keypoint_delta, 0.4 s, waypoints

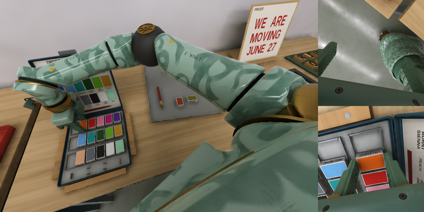R -297 412 226, 0 100 0, -29 0 96, 43. L -452 244 -157, 0 100 0, 78 0 63, 110. Base. Head -39 53. Camera 437, 0 80 61, 100 0 0

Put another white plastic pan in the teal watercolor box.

R498501500505499491501499510 L499500502500500499500500499 B500500500 E501500
